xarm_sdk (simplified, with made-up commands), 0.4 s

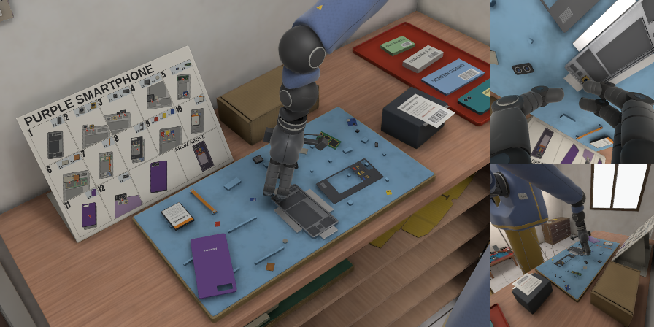R 693 -13 42, 17 13 -98, -62 78 0, 27, tips 0 -25 159, 15 27 164, -15 22 160. Camera -46 645 1034, 58 -45 -68, -67 -74 -8
arm.set_servo_cartesian([693.2, -13.1, 41.9, -179.9, 12.1, -141.5])
arm.set_gripper_position(150)
arm.move_thumb(0.0, -24.7, 158.8)
arm.move_index(15.2, 26.9, 164.3)
arm.move_middle(-15.2, 22.3, 160.2)

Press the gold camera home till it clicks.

arm.set_servo_cartesian([684.7, -8.7, 40.6, -178.9, 8.6, -129.9])
arm.set_gripper_position(139)
arm.move_thumb(0.0, -24.6, 158.8)
arm.move_index(15.2, 23.1, 160.2)
arm.move_middle(-15.2, 22.7, 160.4)
